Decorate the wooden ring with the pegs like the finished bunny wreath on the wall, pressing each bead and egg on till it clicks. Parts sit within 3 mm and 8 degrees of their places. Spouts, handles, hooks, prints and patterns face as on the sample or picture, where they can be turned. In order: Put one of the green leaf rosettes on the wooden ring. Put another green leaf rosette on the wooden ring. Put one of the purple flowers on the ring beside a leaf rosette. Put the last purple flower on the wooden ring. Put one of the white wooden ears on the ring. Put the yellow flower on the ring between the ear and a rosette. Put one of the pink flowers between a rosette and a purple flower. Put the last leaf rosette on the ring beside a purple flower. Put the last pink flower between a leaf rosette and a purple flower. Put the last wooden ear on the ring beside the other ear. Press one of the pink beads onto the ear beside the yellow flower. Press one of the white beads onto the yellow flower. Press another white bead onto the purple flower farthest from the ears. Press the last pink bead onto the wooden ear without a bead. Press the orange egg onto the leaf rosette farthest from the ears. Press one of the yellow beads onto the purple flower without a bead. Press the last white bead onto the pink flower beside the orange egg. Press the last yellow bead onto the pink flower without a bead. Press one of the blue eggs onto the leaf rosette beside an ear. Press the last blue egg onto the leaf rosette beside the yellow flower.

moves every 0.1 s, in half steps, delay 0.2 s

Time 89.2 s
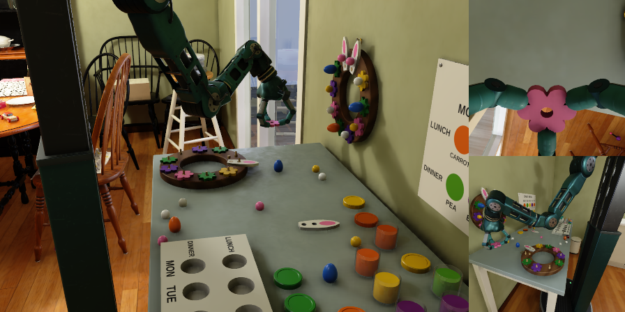C521 R520609586501600501400501506039t500472636i524514636m476514636e470577535

R392502477498462501500
R393502479498464501500
R393502479500464503500
R392500477500462503500
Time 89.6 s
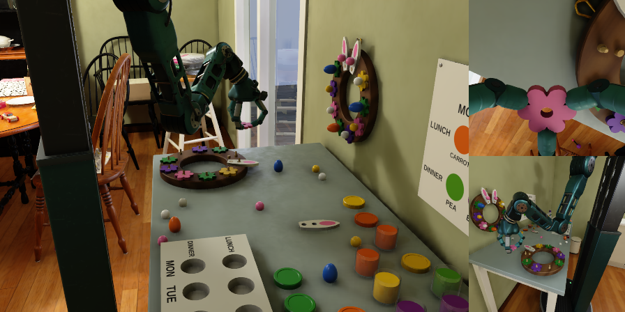C521 R498609581501600500402501479039t500472636i524514636m476514636e458584524

R392500477500462503500
R394502476500464500500
R393502479500464500500
R393506479500464503500
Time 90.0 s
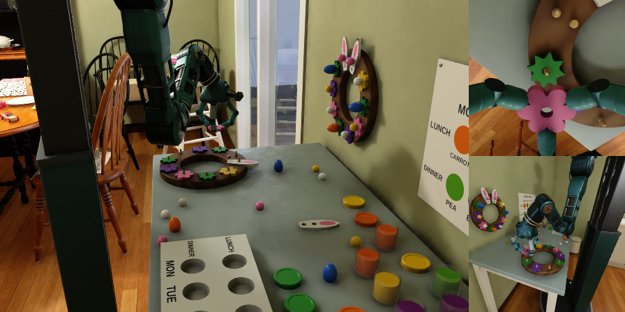C521 R475609576501600500411500454039t500472636i524514636m476514636e449587513

R399512480500464503500
R418522483500468503500
R442528488501476502500
R469522495500488503500
